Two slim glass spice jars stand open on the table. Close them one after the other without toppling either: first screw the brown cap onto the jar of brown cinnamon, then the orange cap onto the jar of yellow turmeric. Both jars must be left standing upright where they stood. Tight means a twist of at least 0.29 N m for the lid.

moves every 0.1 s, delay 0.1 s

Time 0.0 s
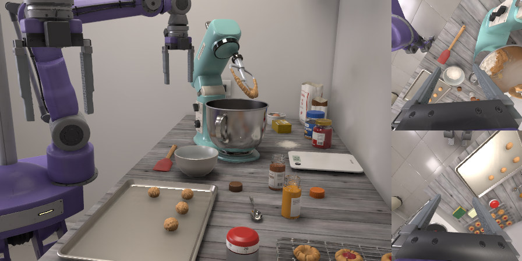C515 R442530391500600500583500556080e364502445 L483537550500600500583500556080e388486509

hold
R500496500e500496500 L500497500
R501488499e498485500 L501489499e501489499
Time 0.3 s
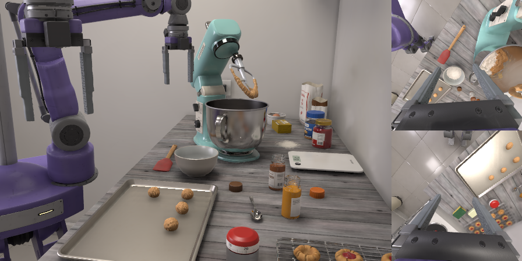C515 R442530391500600500583500556080e364502445 L483537550500600500583500556080e388486509

R501479498e495471501 L501481498e501480498
R502476497500500500500e492462503 L501477498e501475496
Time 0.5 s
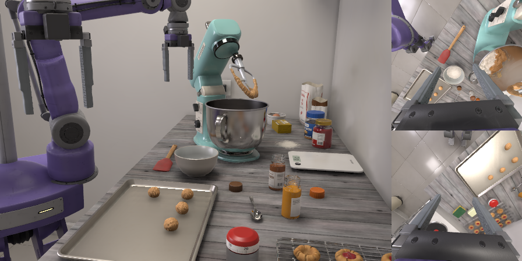C515 R442527391500600500583500556080e365500444 L483534550500600500583500556080e388485508

R501479498e489459504 L501479498500500500500e501475495
R500486501e488463505 L500485501e501479495
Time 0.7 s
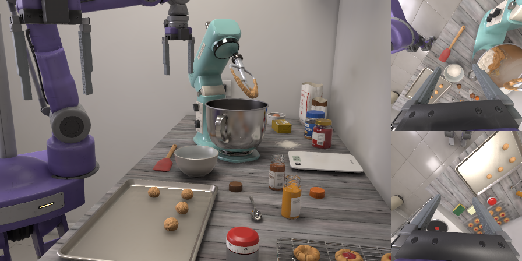C515 R443521390500600500583500556080e364493444 L483529549500600500583500556080e388479508

R498496503e491478504 L498493503
hold
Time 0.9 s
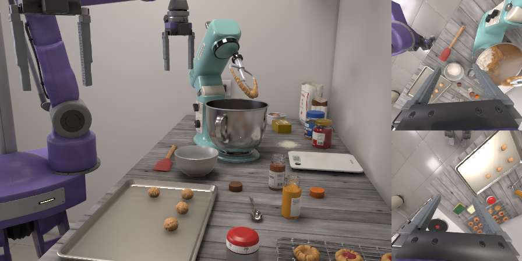C515 R443519390500600500583500556080e361484445 L483526549500600500583500556080e389474507

L499501502
hold
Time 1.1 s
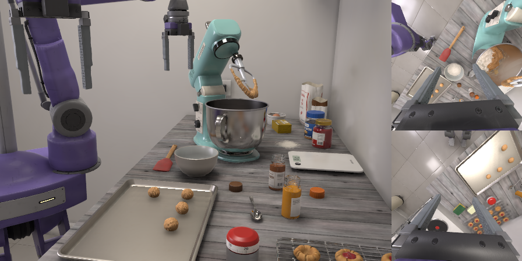C515 R442520390500600500583500556080e359482446 L483526549500600500583500556080e389474506

hold
R510505502498496499500 L505506491500498500478
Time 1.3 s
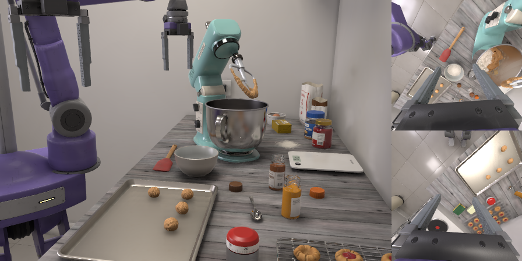C515 R442519391500600500583500556080e360483446 L482526550500600500583500556080e389474507

R520511508496492497500 L510514484500496500500
R530516516494487495500 L515523477500493500500
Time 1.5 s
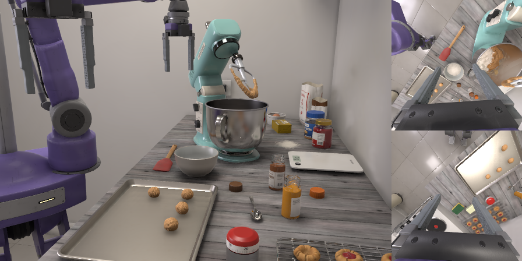C515 R445521392502600498581500559080e360483447 L484528547500600500582500557077e389474507

R538520520492484493500 L519529472500491500500
R544523522492481492500 L521533467500490500500
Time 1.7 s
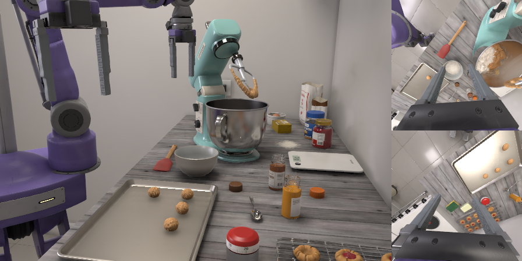C515 R451525395506600494574500567080e360482449 L487533542500600500579500562058e389474508

R546524522492481491500 L522534464500490500500
R546524523493481490500 L523534463500490500500
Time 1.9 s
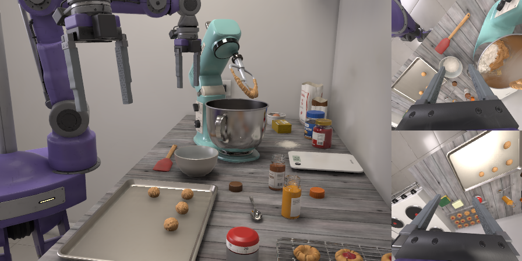C515 R461530400513599489564500577080e360481451 L492541535500600501574500568058e390473510

R546523524494480490500 L523534464499489500500
R546523524495480489500 L522534465499489500500
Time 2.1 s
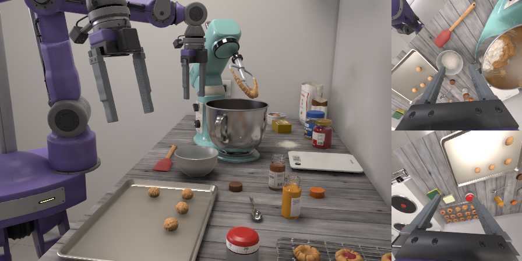C515 R471535405522597486553500585080e361481453 L497548527500600501568499573058e394473512

R547524525495481489500 L522534465499490500500
R546524525496481488500 L522534464499490499500
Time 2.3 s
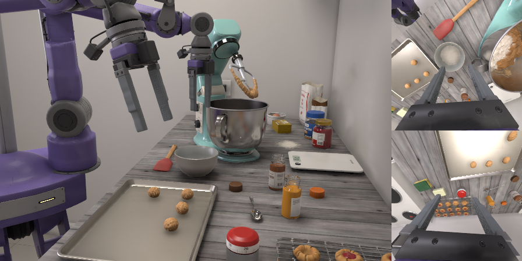C515 R478539409529595487543500590080e363482454 L500554522499600501564500577058e399472513

R546523525497480488500 L523534464499489499500
R546523526498480488500 L523534464500489500500
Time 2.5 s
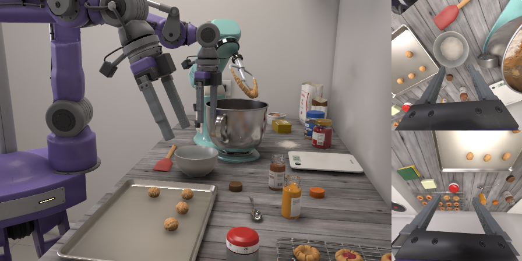C515 R491545416541591489526500597080e365483454 L506563512500600500556500583058e405472514

R546523526498481488500 L523534465500490500500
R546523527499481488500 L522534465499490500500
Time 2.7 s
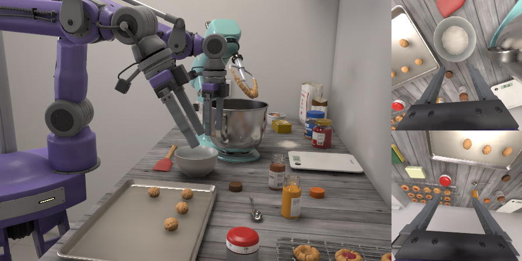C515 R501550422550586494512500599080e369485454 L511570505500600501549499587058e413473513

R545523527501480488500 L522534465499490500500
R545523527502480488500 L522533465500490500500
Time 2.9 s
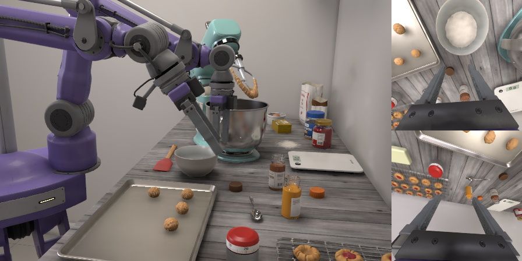C515 R510555427557582501497500600080e374488454 L516578497500600500542500591058e421475511

R545523527502480487500 L520531468500490500500
R544522528503481487500 L516524475499492500500
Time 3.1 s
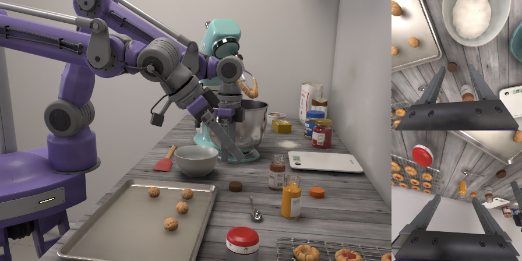C515 R518559432562578509486500599080e380493452 L519583492499600501537500593058e429478509

R543522529504481488500 L511516483499495500500
R541521529504481489500 L505508491
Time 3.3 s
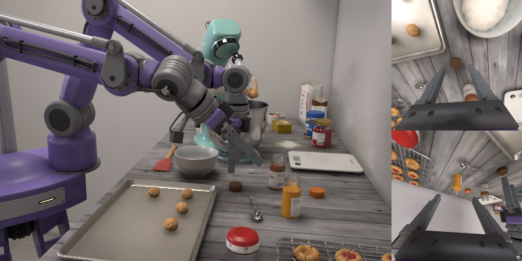C515 R530565439568570522469500595080e386499451 L524590485499600500530500595058e435481506

R538520526505482490500
R530516521505485492500
